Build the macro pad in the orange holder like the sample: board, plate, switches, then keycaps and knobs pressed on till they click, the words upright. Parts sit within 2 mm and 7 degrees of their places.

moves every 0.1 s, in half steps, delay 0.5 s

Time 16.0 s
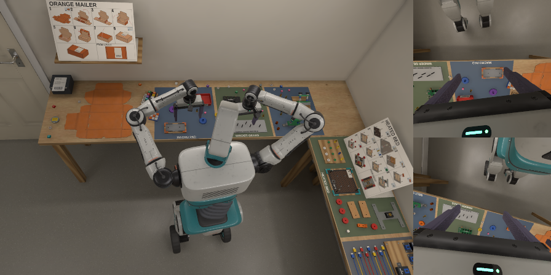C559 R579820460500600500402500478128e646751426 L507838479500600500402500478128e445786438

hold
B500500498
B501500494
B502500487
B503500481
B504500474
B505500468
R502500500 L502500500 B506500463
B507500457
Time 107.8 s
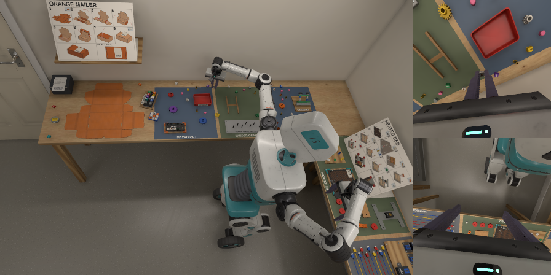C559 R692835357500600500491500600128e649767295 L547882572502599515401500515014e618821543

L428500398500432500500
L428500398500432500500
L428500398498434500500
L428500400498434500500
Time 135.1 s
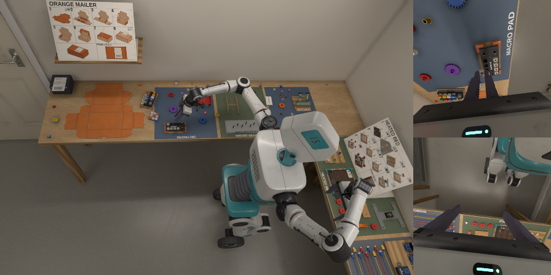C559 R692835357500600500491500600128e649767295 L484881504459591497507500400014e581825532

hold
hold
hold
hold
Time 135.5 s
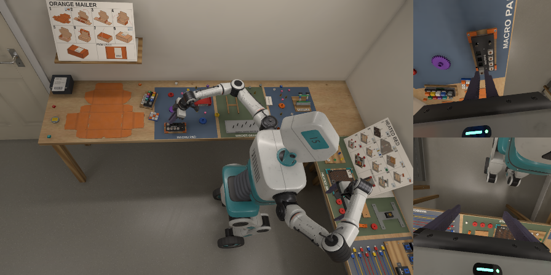C559 R692835357500600500491500600128e649767295 L479885502458591496509500400014e578827531

hold
L500506500
L500512500502500500500
L500520502
L500526502
L502524502
L502516500
L500508500
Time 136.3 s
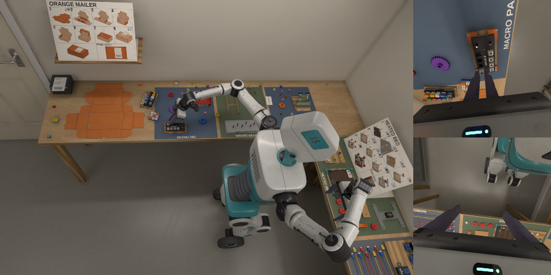C559 R692835357500600500491500600128e649767295 L479886502458591496509500400014e578827531

L500506500
hold
hold
L500502500500500500510
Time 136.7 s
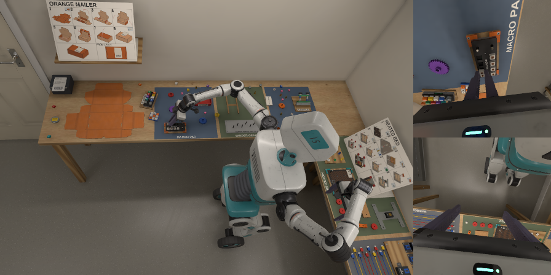C559 R692835357500600500491500600128e649767295 L479891502458591497509501400014e578828531

L500502500500500500507
hold
hold
hold
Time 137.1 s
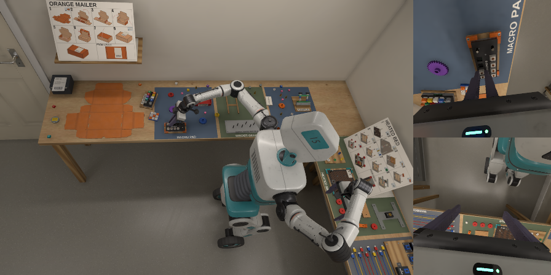C559 R692835357500600500491500600128e649767295 L479891502458591497509501400014e578828531

hold
L500496500
L500484500
L502466500500500500504
L507448503
L520452510500500498500
L543472522
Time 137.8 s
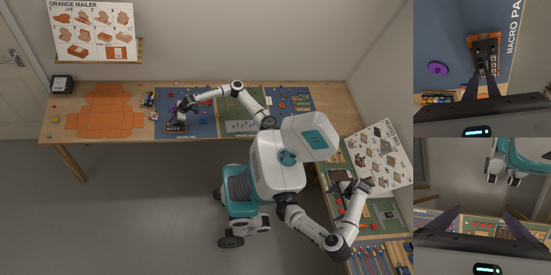C559 R692835357500600500491500600128e649767295 L479891502458591497509501400021e578828531

L570492536501500496500
L592500548500500492500
L606502553500498492500
L612502556500498492500
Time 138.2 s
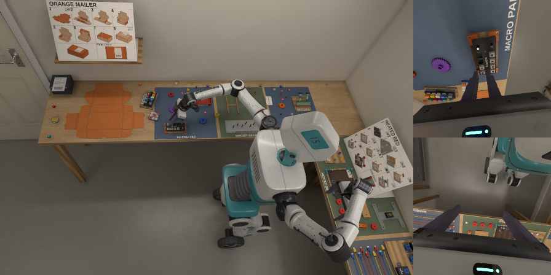C559 R692835357500600500491500600128e649767295 L481883503458591497509500400025e580826532

L613502558500500492500
L613502558500500490500
L613502558500500490500
L613502558500500492500e606498498
